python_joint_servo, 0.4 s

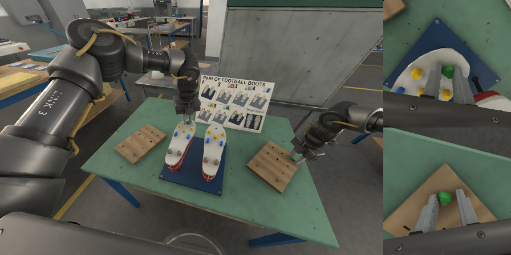R joints 101 46 -126 84 -63 10 18, 548 -437 32, 0 0 -100, -94 -34 0, 29. L joints 111 7 -119 78 -68 26 5, 593 108 163, 1 -1 -100, 41 -91 1, 19. Torso joints 673. Base. Camera 127 13 592, 70 12 -70, 16 -99 0
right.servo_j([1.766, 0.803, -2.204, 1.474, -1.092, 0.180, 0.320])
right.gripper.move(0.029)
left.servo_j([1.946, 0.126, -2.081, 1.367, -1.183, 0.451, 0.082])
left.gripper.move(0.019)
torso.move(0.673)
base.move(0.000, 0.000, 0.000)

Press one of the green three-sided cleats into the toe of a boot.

right.servo_j([1.768, 0.804, -2.203, 1.477, -1.094, 0.181, 0.320])
left.servo_j([1.952, 0.125, -2.077, 1.369, -1.192, 0.461, 0.081])
left.gripper.move(0.000)
